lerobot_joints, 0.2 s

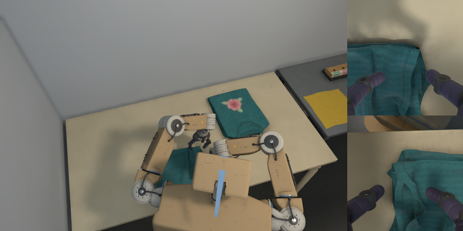R joints 113 -12 -103 101 -63 16 91, 276 30 64, -4 9 -100, -40 91 10, 54, tips 0 -36 146, 0 35 147. L joints 117 -7 -129 73 -63 35 -80, 441 114 63, -5 10 -99, 39 -92 -11, 54, tips 0 35 146, 0 -35 147. Torso joints 403. Base. Camera -357 51 1409, 59 14 -80, 21 -98 -3
{"right_j1.pos": 113.4, "right_j2.pos": -11.7, "right_j3.pos": -103.4, "right_j4.pos": 100.9, "right_j5.pos": -63.1, "right_j6.pos": 16.2, "right_j7.pos": 91.4, "right_grip.pos": 43, "right_thumb_x.pos": 0.0, "right_thumb_y.pos": -35.7, "right_thumb_z.pos": 146.0, "right_index_x.pos": 0.0, "right_index_y.pos": 35.1, "right_index_z.pos": 146.5, "left_j1.pos": 116.5, "left_j2.pos": -6.5, "left_j3.pos": -128.9, "left_j4.pos": 72.8, "left_j5.pos": -63.0, "left_j6.pos": 35.4, "left_j7.pos": -79.6, "left_grip.pos": 43, "left_thumb_x.pos": 0.0, "left_thumb_y.pos": 35.4, "left_thumb_z.pos": 146.3, "left_index_x.pos": 0.0, "left_index_y.pos": -34.8, "left_index_z.pos": 146.7, "t1.pos": 403.5, "forward.pos": 0.0, "left.pos": 0.0, "turn_left.pos": 0.0}

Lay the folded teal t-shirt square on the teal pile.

{"right_j1.pos": 112.8, "right_j2.pos": -12.7, "right_j3.pos": -103.6, "right_j4.pos": 100.1, "right_j5.pos": -63.1, "right_j6.pos": 15.6, "right_j7.pos": 92.9, "right_grip.pos": 43, "right_thumb_x.pos": 0.0, "right_thumb_y.pos": -35.9, "right_thumb_z.pos": 146.1, "right_index_x.pos": 0.0, "right_index_y.pos": 35.0, "right_index_z.pos": 146.6, "left_j1.pos": 115.6, "left_j2.pos": -7.0, "left_j3.pos": -128.4, "left_j4.pos": 71.6, "left_j5.pos": -63.9, "left_j6.pos": 34.7, "left_j7.pos": -80.9, "left_grip.pos": 43, "left_thumb_x.pos": 0.0, "left_thumb_y.pos": 35.6, "left_thumb_z.pos": 146.4, "left_index_x.pos": 0.0, "left_index_y.pos": -34.4, "left_index_z.pos": 146.8, "t1.pos": 403.7, "forward.pos": 0.0, "left.pos": 0.0, "turn_left.pos": 0.0}
